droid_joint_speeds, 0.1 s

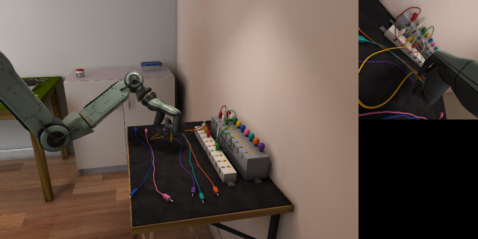R joints -20 19 101 -38 -90 21, 660 66 59, 1 -34 -94, 95 -29 11, 0, tips 22 43 128, 25 68 131, 8 54 76, -14 52 67. Torso joints 538. Base. Camera 443 -872 529, 24 90 -38, 97 -25 0

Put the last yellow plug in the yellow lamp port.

[0.07, 0.16, 0.03, 0.01, -0.03, 0.54, 1.00, 0.000, 0.000, 0.000, 0.000, 0.000, 0.000, 0.000, 0.000, 0.000, 0.000, 0.000, 0.000, 0.000, 0.000, 0.000, 0.00]
